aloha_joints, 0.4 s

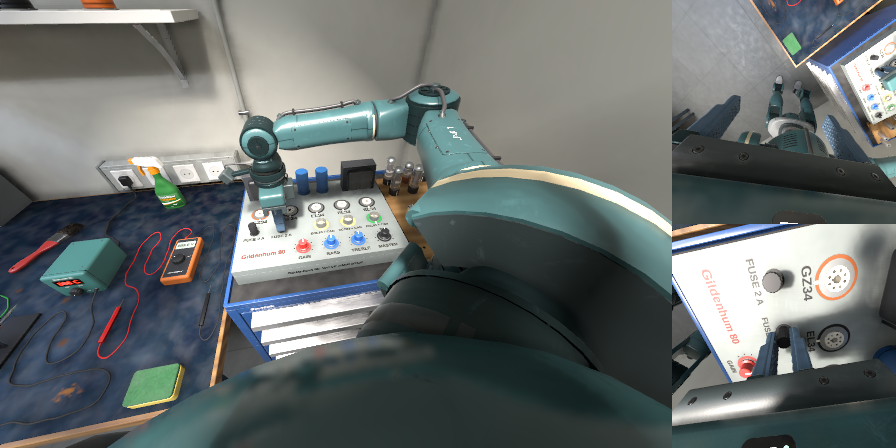R joints 95 59 -99 108 91 -85 -5, 439 -271 82, 0 0 -100, 81 -58 0, 17. L joints 162 21 -125 75 -28 110 -137, 359 142 490, 0 0 -100, 0 -100 0, 110. Torso joints 489. Base. Head -49 44. Camera 82 -62 460, 46 -54 -70, -76 -65 0
[2.830, 0.368, -2.178, 1.306, -0.494, 1.912, -2.385, 1.00, 1.663, 1.024, -1.731, 1.882, 1.595, -1.475, -0.095, 0.15, 0.489, 0.000, 0.000, 0.000, -0.863, 0.775]

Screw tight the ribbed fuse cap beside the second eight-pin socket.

[2.828, 0.369, -2.179, 1.310, -0.495, 1.907, -2.384, 1.00, 1.649, 1.024, -1.729, 1.884, 1.582, -1.468, 0.738, 0.11, 0.490, 0.000, 0.000, 0.000, -0.860, 0.774]
